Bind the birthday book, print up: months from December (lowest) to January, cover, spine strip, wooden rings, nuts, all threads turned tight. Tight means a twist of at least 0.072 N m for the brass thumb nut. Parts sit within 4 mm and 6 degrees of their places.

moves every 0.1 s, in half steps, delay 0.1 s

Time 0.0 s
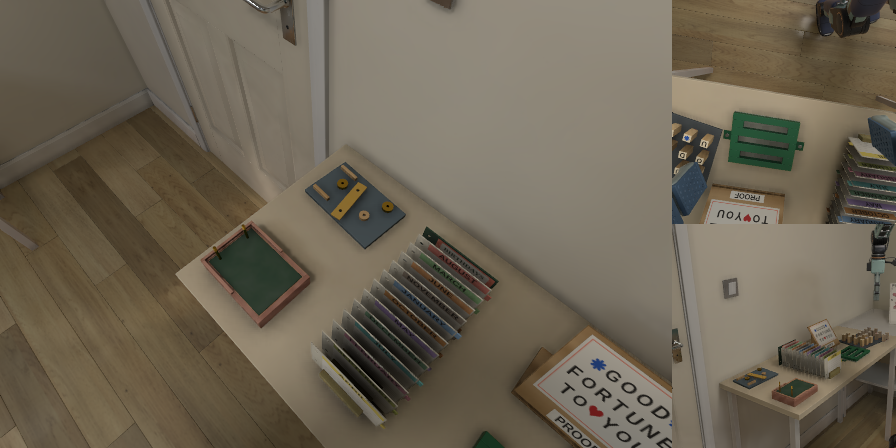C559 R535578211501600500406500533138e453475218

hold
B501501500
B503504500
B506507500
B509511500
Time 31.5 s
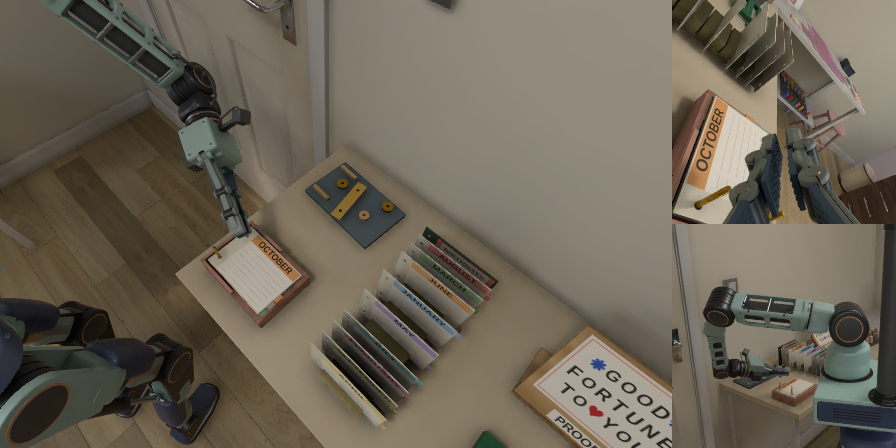C559 R460635330539531413474414457008e382544379

R539500453523500472500e488500503
R539500453523500472500
R538500451525502471500
R538502451526502473500
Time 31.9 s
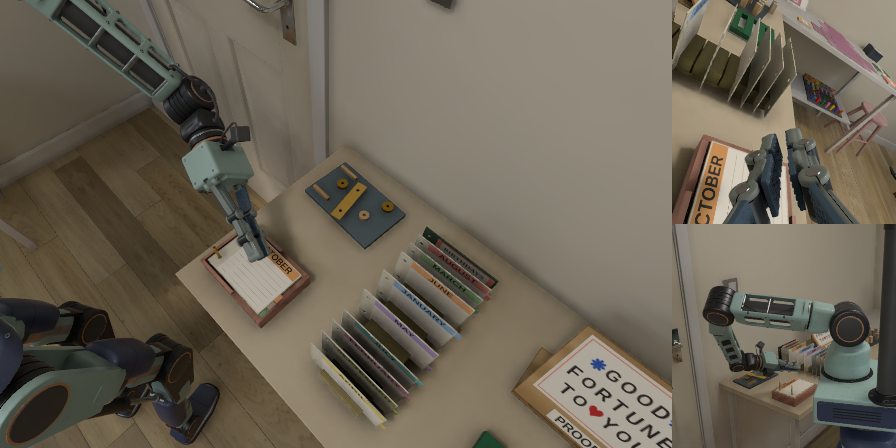C559 R469635320545537419456430443008e380543380

R538506454525502476500
R536508455525502476500
R536512455527502475500
R537516457527504475500
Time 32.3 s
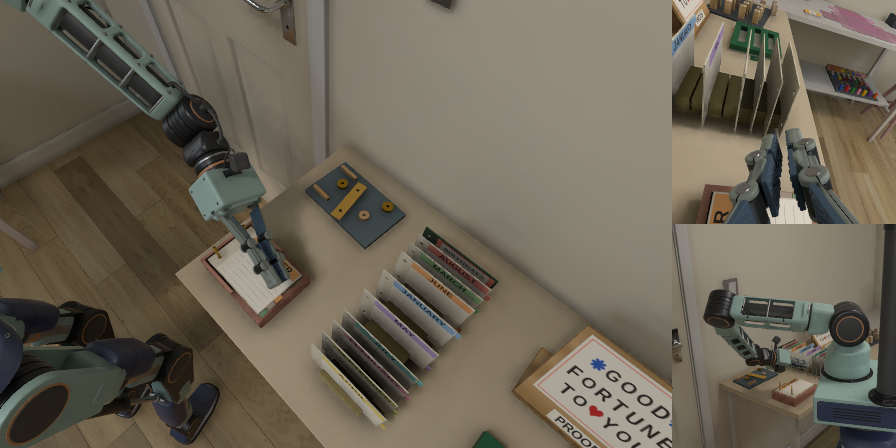C559 R478637309551543426443452433008e381545380

R535520458528504476500
R535522458529504478500
R533524459529504478500
R530526461527504479500
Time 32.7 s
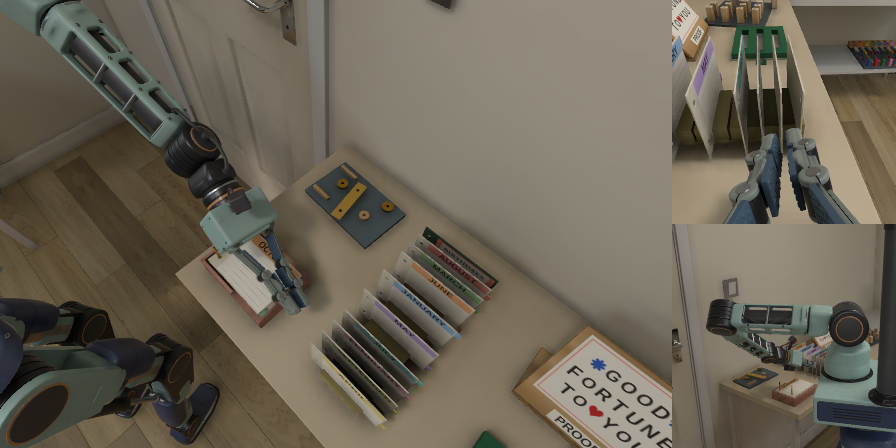C559 R486641300557548434434478428008e384553380

R525520471522504482500
R517514478516504488500
R509508488
R502502496502500499500
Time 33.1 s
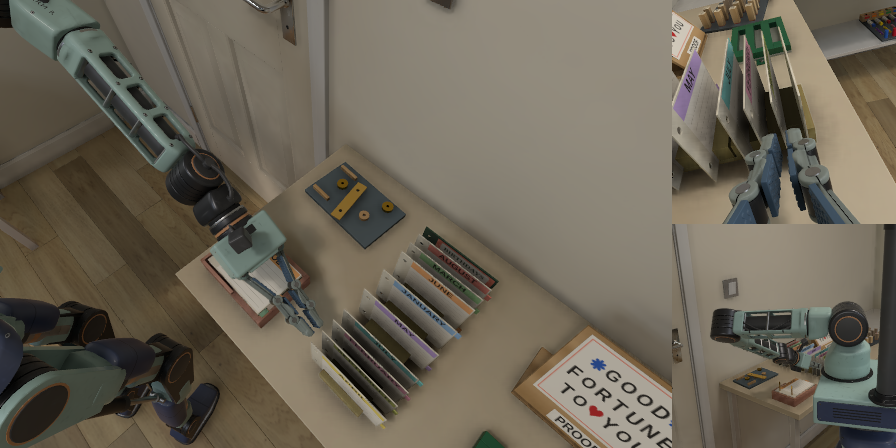C559 R490645293561551439431497428008e388560378

hold
hold
R511508491
R522516482
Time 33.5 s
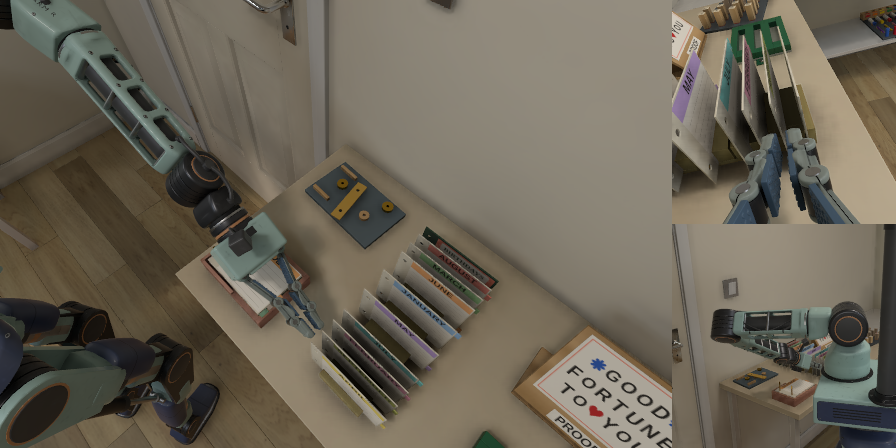C559 R491646293561551439431497428008e388561378

R524520478
R521518480502498499500
R512510488
hold
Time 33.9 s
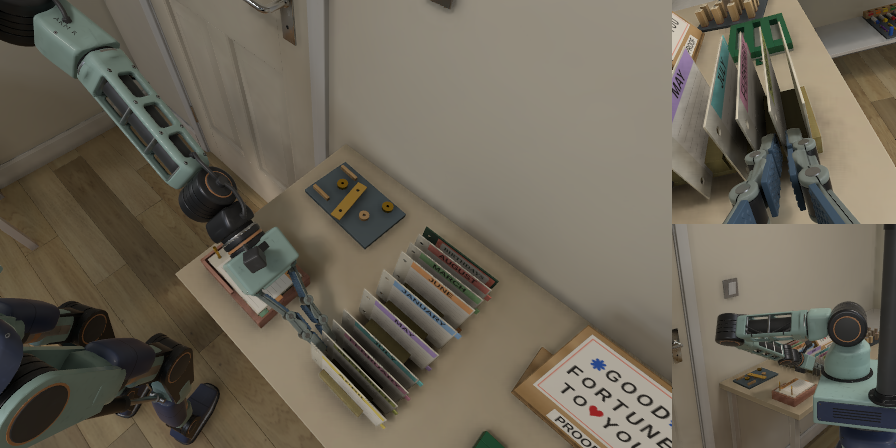C559 R495650289561551440431497428008e394565376

hold
R500500500500500500492
hold
hold
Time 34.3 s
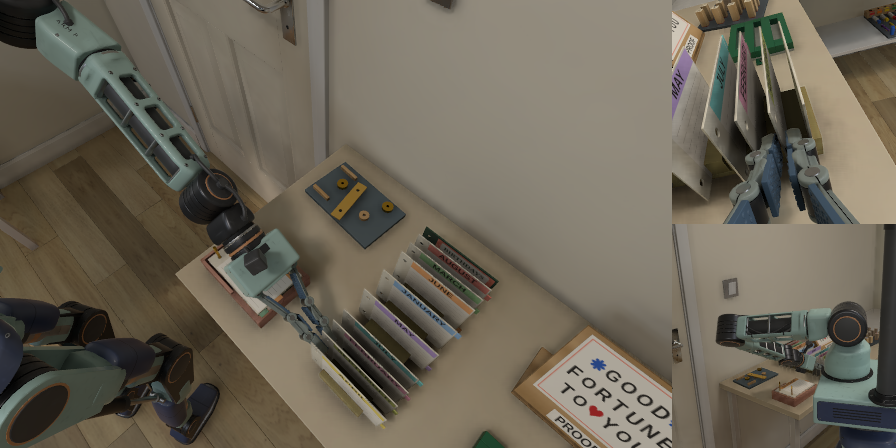C559 R496650289561551440431498428004e394566376

hold
hold
hold
R498496501
R496476505
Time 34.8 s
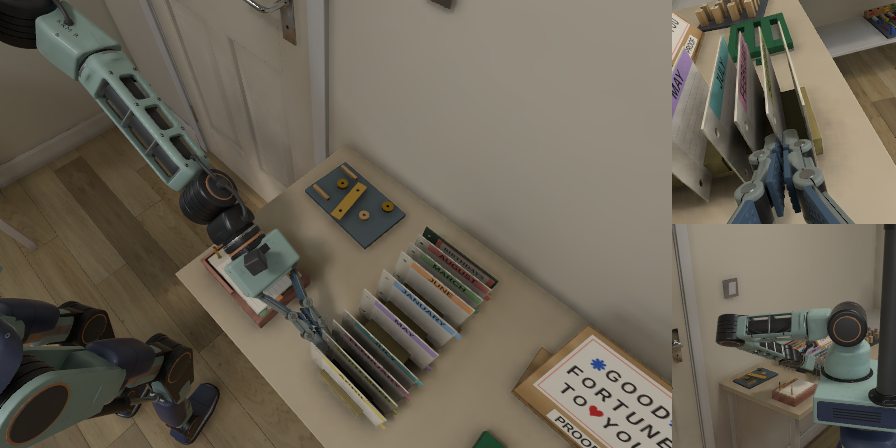C559 R496650289561551440431498428002e394566376

R487456513
R462452534498500501500
R440458555497500502500
R428466567495500503500
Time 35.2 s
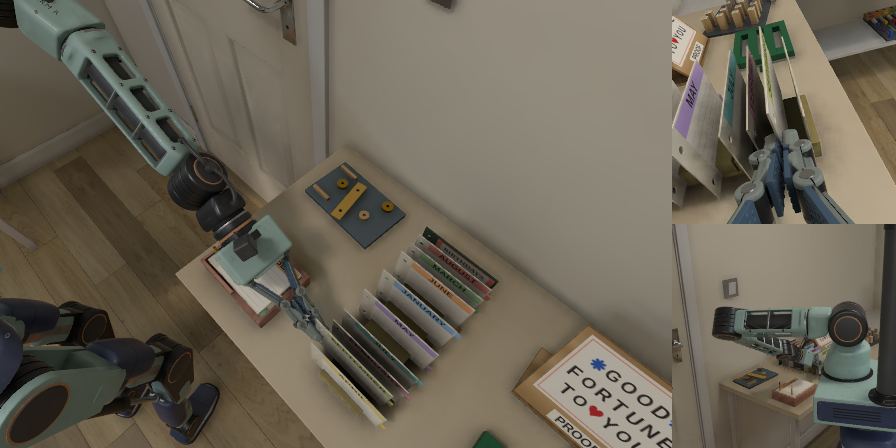C559 R492642293562551440432497427002e389558378

R422470573495500503500
R424472572492502502500
R426474571491500505500e415454502
R437482559485498509500e436466499
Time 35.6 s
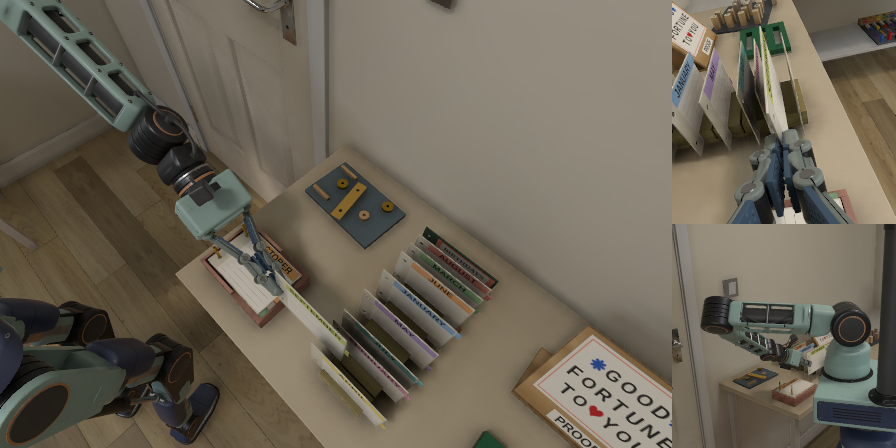C559 R475635308561550439432493427002e370546382

R454490547474498516500e470476497
R472500535470496520500e495488499
R482506525470496523500
R485506518470498523500
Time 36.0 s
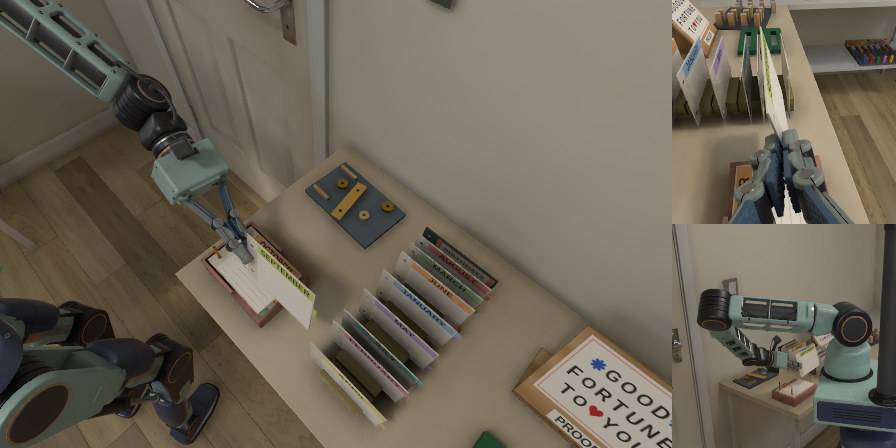C559 R465632319558546432436474428002e361541381

R486506520470498523500
R486506520471498525500
R485506518471498525500
R487506517472498524500
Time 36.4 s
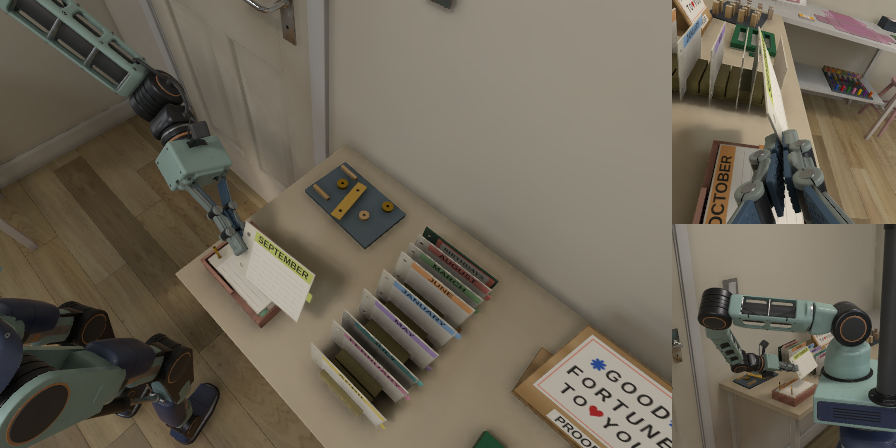C559 R461634323551539423444447436002e366541381

R485506518473498525500
R486506520473500525500
R485506518473502525500
R485506518474502527500
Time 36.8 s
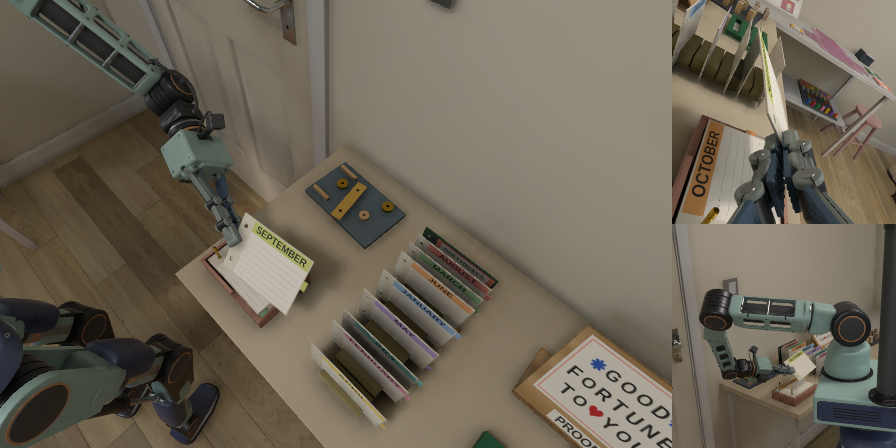C559 R458635327545531417457425449002e372544381

R486506520474502530500
R487506517475504529500e522526498
R485506518475504529500e522532498
R485506518475504529500
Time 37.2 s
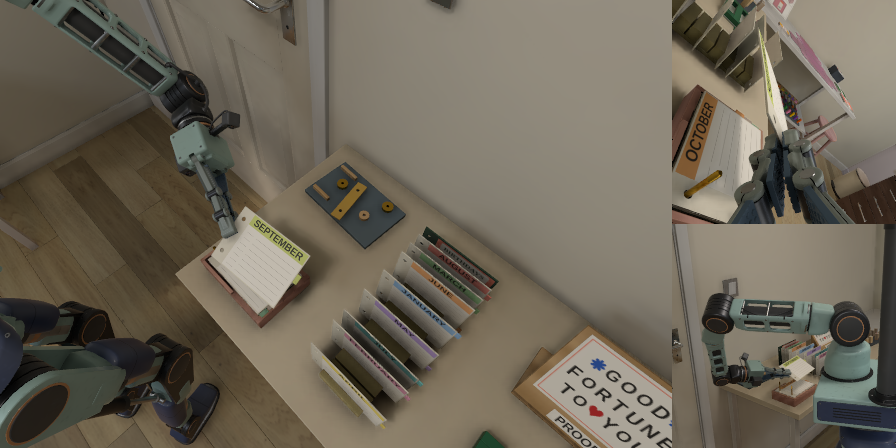C559 R455636331538523410475409466002e378549381

R487508517477504528500
R488516514480506529500
R491522512482506528500
R497528507485504521500
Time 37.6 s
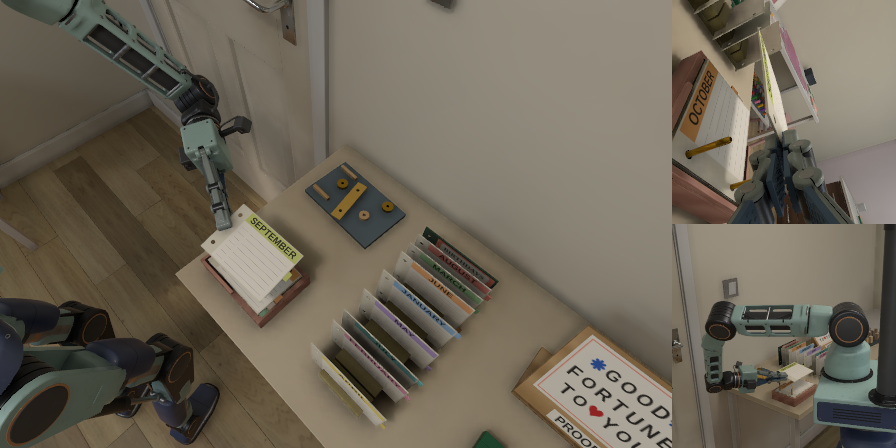C559 R452638335530515406495402483002e384556380

R498528501490504515500
R499518498495502508500
hold
hold
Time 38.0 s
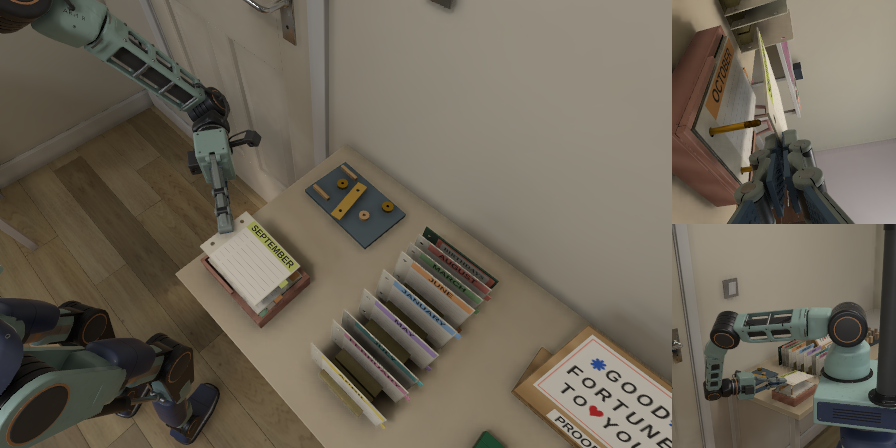C559 R451643336526510404507401491002e389564378

hold
R502506499501500502500
R502510499502502503500
R502516499
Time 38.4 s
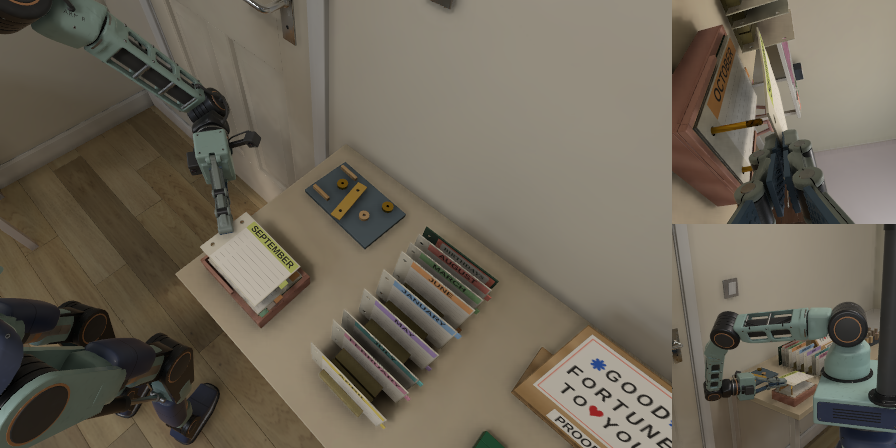C559 R451644336526511404507401491002e389564378

R500520500503500501500
R500528500504500502500
R500534500505500504510
R502522499504500502503
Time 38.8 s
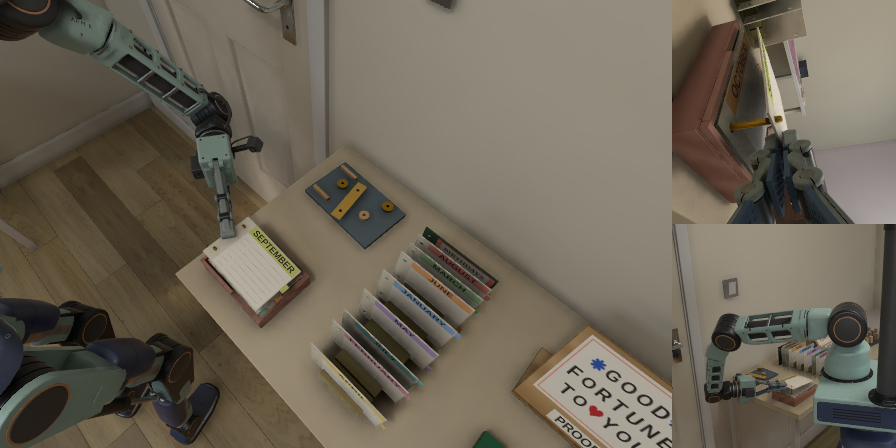C559 R451648336525513404509401489002e391567377

R499508503
R495498522501500502500
R489488539500500500500
R488460542506498491500
